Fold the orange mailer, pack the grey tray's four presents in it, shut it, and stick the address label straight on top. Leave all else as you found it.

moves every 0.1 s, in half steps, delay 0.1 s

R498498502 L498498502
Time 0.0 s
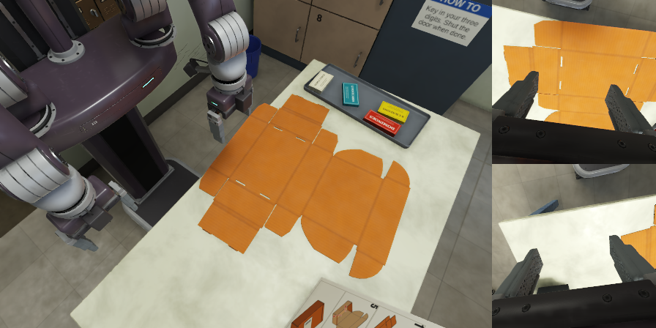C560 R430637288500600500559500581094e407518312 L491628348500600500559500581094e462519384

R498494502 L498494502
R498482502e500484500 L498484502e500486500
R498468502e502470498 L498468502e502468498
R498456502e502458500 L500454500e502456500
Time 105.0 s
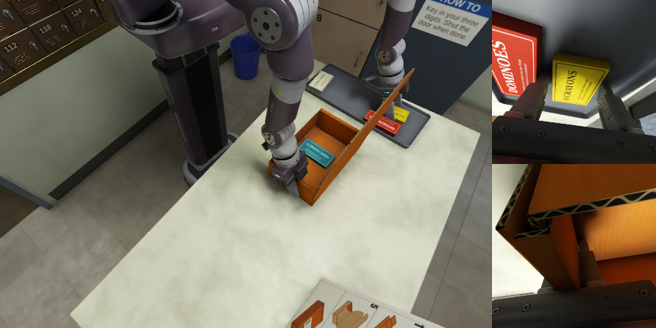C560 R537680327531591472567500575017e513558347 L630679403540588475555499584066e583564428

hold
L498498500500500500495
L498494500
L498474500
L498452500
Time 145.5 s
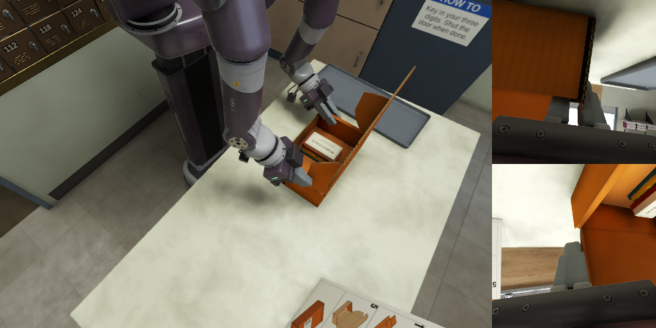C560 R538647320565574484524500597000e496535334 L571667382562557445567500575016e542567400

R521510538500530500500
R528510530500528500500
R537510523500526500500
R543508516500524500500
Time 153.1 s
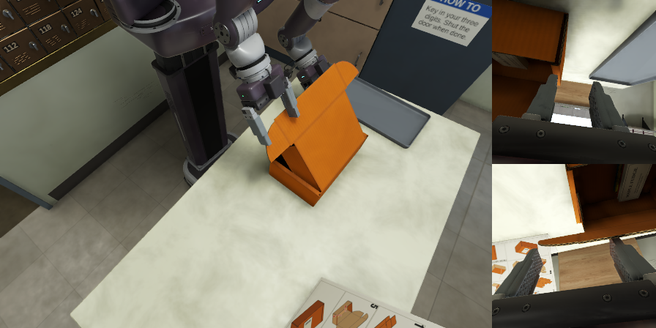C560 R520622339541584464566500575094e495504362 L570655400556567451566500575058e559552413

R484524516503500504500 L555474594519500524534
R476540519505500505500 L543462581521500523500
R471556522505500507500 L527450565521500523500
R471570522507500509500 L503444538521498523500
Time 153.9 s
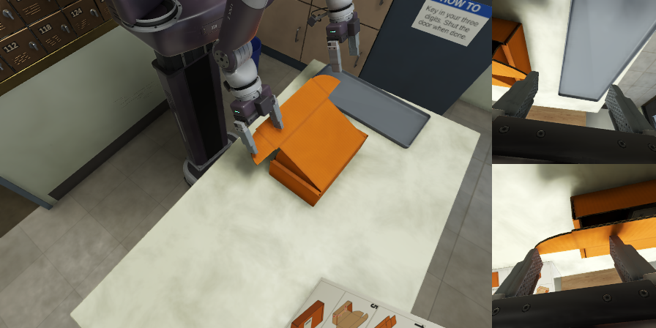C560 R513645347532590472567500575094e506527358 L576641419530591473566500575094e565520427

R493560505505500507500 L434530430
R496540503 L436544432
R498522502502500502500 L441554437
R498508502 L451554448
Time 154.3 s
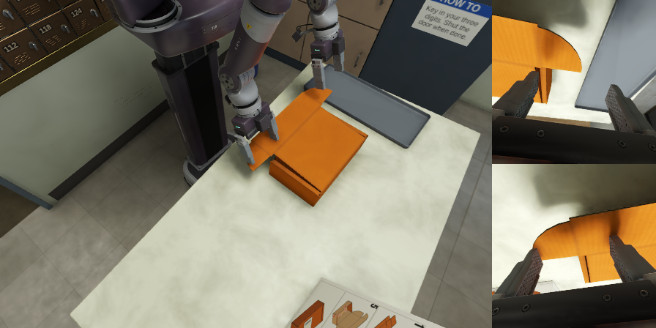C560 R512657348528592474567500574094e509536357 L562648404529593476566499575094e552529407

L462546459
L477526477
hold
hold
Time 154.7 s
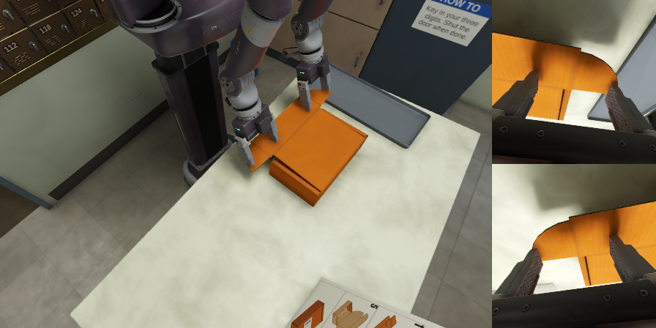C560 R512658348528593475567500574094e509537356 L555656397529593475566500575094e545535400

hold
R502514498511498490500 L504516499489500510500
R506528497522498481500 L508532497480502517500
R505530495525500478500 L507532495475502522500
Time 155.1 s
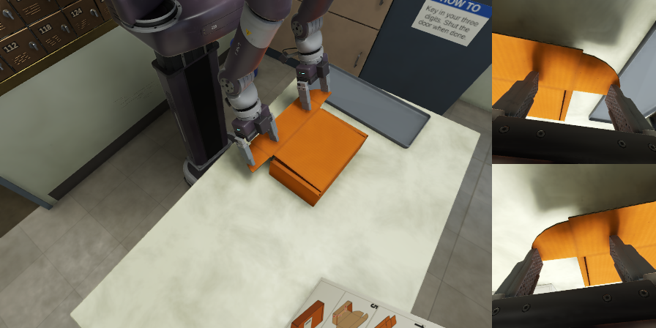C560 R512660348533592480566493575094e505540350 L556659397524592471566506575094e552539403

R507522495525500476500 L505524493475500522500
R506516499525500476500 L501518496473500524500
R506514503527500476500 L497516496473500524500
R507514509527500476500 L493514495473500524500
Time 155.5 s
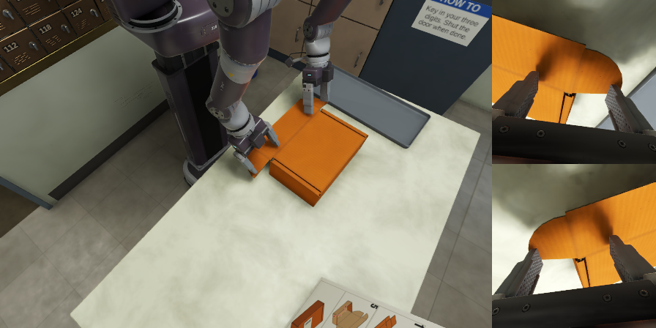C560 R514665347548588497563469571094e496547336 L558664395510588454564530571094e565547414

R506512515525500478500 L487514492475500524500
R505510520522500481500 L481510491475500522500
R505508524520500483500 L477508493478500517500
R505504526513500488500 L477504493485500512500
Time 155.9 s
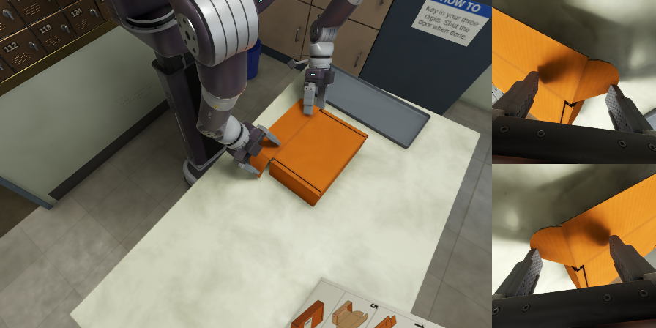C560 R515667350560579511557448564094e489555330 L555667393496579439557552564094e572556421

R505500522505500493500 L479500491
R504492516 L485492492
R504484512 L489486495
R503478508502500500500 L491480495498500500500
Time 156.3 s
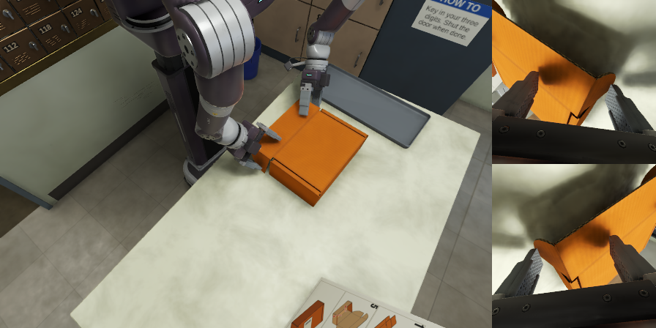C560 R516667354563576514554443562094e491556331 L551666392493576436555557561094e571556420

R503476506 L496476497
R503478504 L498476498
R503480504 L498478498
R501486504 L498486498
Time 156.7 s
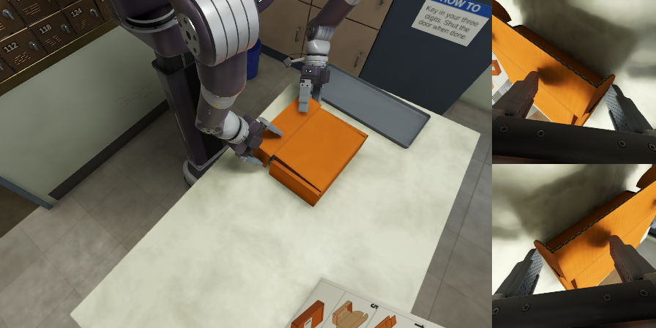C560 R517662355563576515554443561094e492551332 L550662391493576435555557561094e570552419

R500494502
hold
hold
hold
R502512500 L502514498
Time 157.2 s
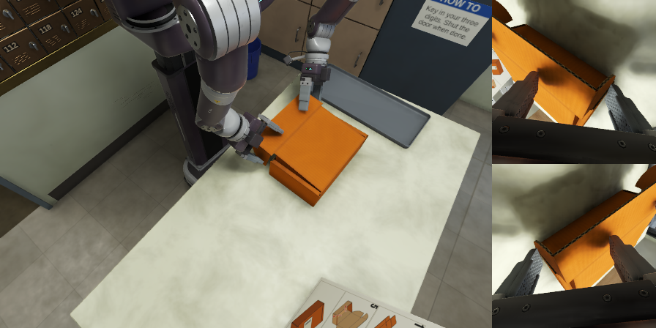C560 R517661355563576515554443561094e492551332 L550661391493576435555557561094e570551419

R504528497 L503528496
R505534495 L505534495
R505530495 L506530497
R504520497 L504520499
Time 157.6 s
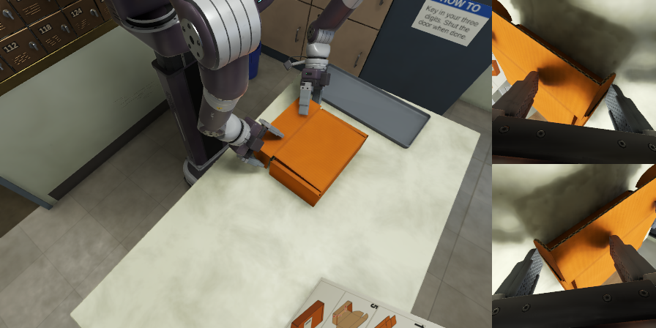C560 R518667354563576515554443561094e492557331 L552666390493576435555557561094e570557419

R500508500 L500508500
R498502502 L498504502
R498502502
hold
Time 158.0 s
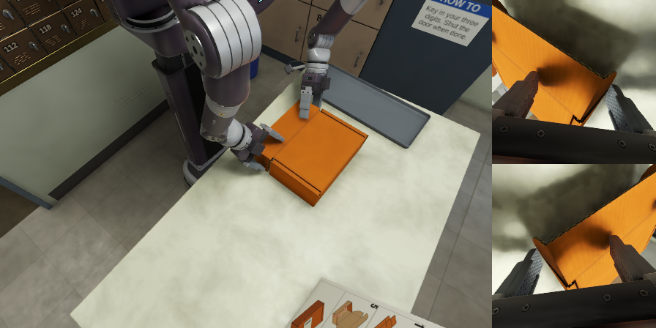C560 R519669354564576515554443561094e492558332 L552669390493575435555558561094e570559419

L498502500
hold
hold
R498502502 L496502503
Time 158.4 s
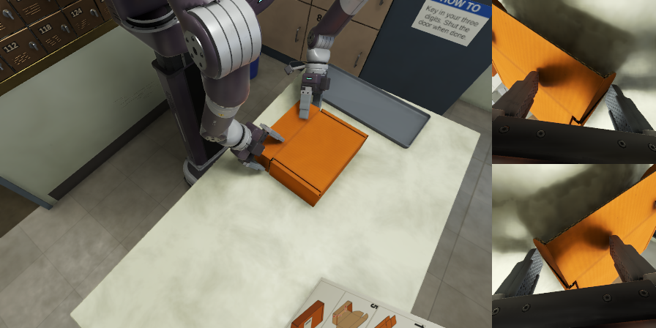C560 R519669354564576515554443561094e492558331 L552669389493575435555558561094e570559419

R496504503 L496504503
R497504504 L495506505
R497504504 L494506503
R499504504
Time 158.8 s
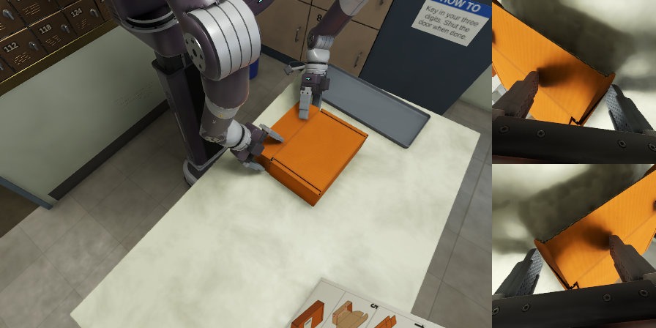C560 R518670354564576515554442561094e492560332 L552669390493575434555558561094e570560419

R501502504 L496504499
R503500506 L494502497
L493502495
R504500503
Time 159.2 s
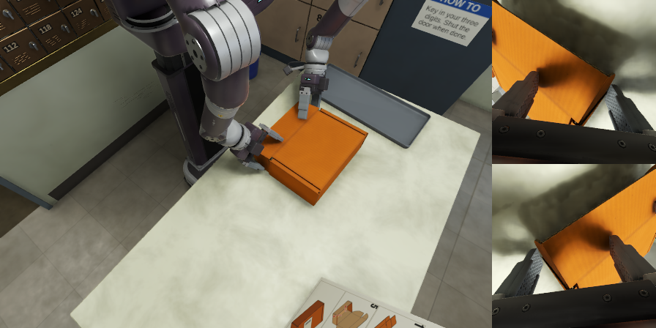C560 R518670355564576515554442561094e493560332 L551670390493575434555558560094e570560418

R503500504 L496502497
L494502497
hold
R498500500 L498502500
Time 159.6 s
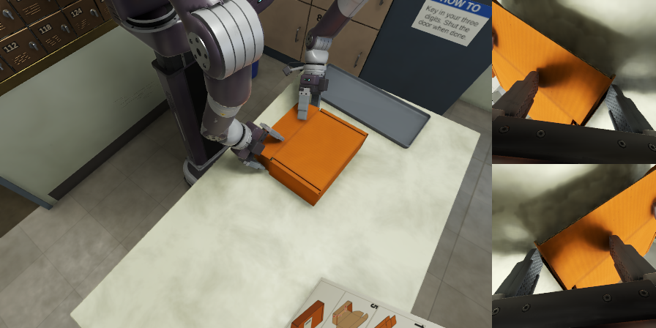C560 R519670355563576515554443561094e493560333 L551670389493575435555558561094e569560418

R496500497 L501502504
R493500493 L503502508
R493500493 L505502509
R495502493 L505504509
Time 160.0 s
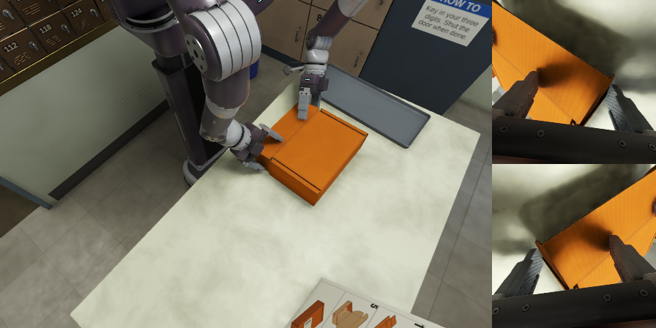C560 R518670354564576515554442561094e492560331 L551670390493575434555558560094e571560419

R495504495 L507506507
R496502497
hold
hold
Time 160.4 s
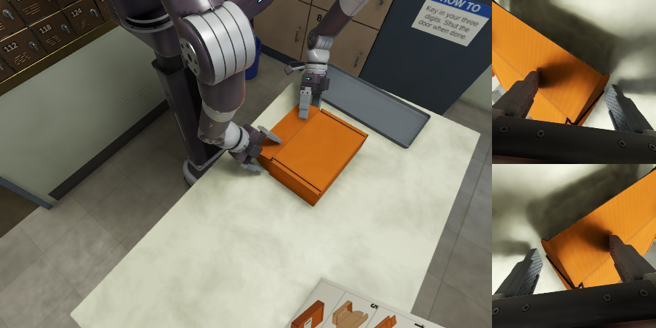C560 R517671353564575515554442561094e490560330 L552670391493575434555558560094e571561421

L501502504
R500500502498500500500
R503502506494502499500 L501504504
R505504509488504502500 L500504502504500497500
R503502510483504508500 L506490497513500488500
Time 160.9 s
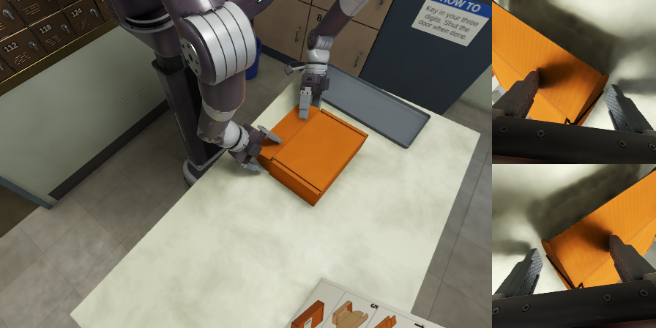C560 R517671354564576511555444562094e492561332 L552671391493576435555558561094e571561421

R499498504480502515500 L511474492523500479500
R492496501478500519500 L511466492529500476500
R490494501478500519500 L509464493531500474500
R492494501478500519500 L511462490529500474500
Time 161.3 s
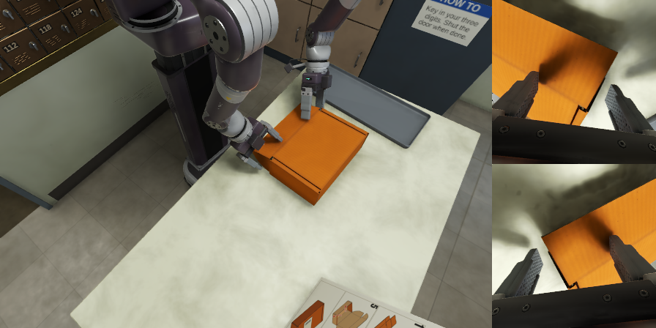C560 R517670355555583500561460569094e500556341 L555664389506586450562536569094e561548409

R492494501478500519500 L510462487527500474500
R490496503478500519500 L512468466523500479500
R490498503478500519500 L514474442520500483500
R491498505480500519500 L515480417516500486500
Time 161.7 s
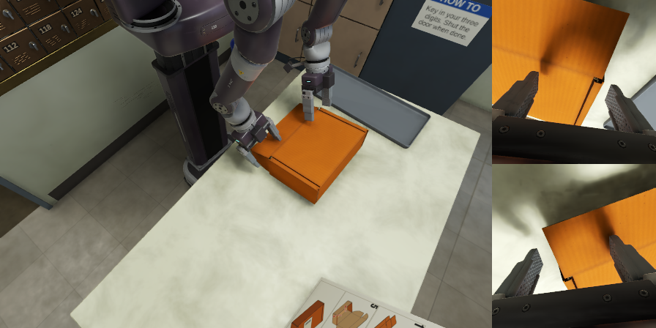C560 R515669355544589487565478573094e508551352 L557658382520592465566514574094e547536399

R493496505480500517500 L515486401513500488500
R493498505478500517500 L512492397513500490500
R491498505480500517500 L512496406511500490500
R493500505487500512500 L506510439
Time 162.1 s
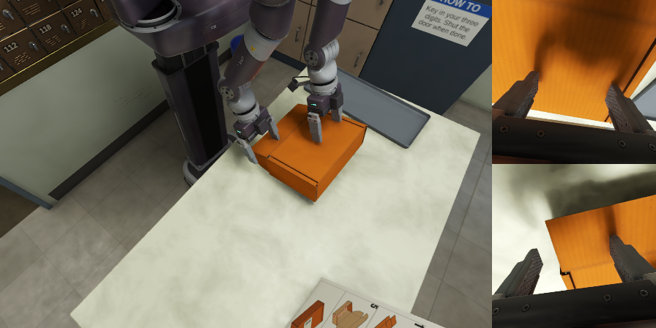C560 R514667356534591475566496575094e513549364 L559656361527593474567502574094e539535390

R496502503495500507500 L502524473
L501530494
L499526504
L497526508
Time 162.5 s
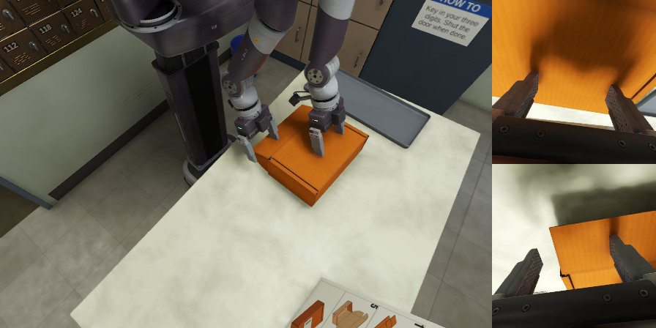C560 R513667356532591474566498575094e514548366 L560661357528592474567500574094e539540387

L497524506
L497526506
hold
hold
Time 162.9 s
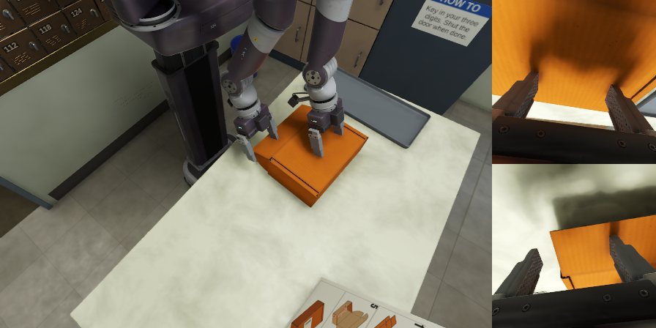C560 R513667357532591473566499575094e514548366 L560661357529592473567501574094e538541387

R498512502498504500500 L497524506
R495520505498506500500 L497522506
R496526503498504500500
R501532496496500499500 L497520506
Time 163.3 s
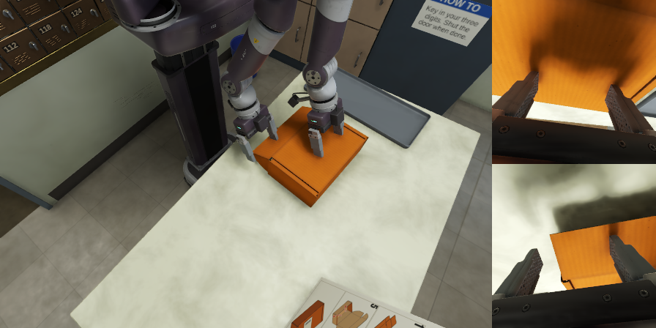C560 R513670358532590472569498573094e515552368 L560661357529592473567501574094e538541387

R510532487494500499500
R514528482494500499500
R519524479
R521524477496502501500
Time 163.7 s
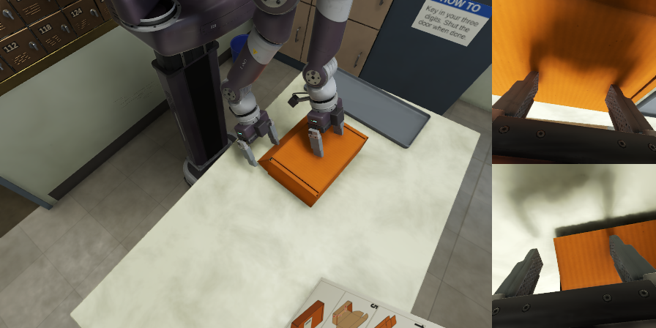C560 R515675356535589470568498574094e514557367 L560661357529592473567501574094e538541387

R521518477496502501500
R523510477
R523506479
R522504481
